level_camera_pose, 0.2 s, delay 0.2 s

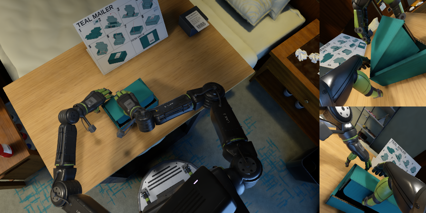R -157 1003 322, -17 96 22, -60 -28 75, 85, tips 15 -6 123, 21 94 125, 4 93 125, -12 94 122, -28 95 107. L -263 1079 360, 13 97 23, -64 26 -73, 84, tips 15 3 124, 20 -97 125, 4 -96 125, -13 -97 121, -28 -97 106. Base. Camera 1125, 0 95 30, 100 -1 0
R461751331483596522440472575085t500500500i500500500m500500500r500500500l500500500 L434770340513597523436526427084t500500500i500500500m500500500r500500500l500500500 B500500500

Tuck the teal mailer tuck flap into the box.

R461752331482596522440471575067t500510501l500500499 L434770340513596523436526427084i502501500m500501500
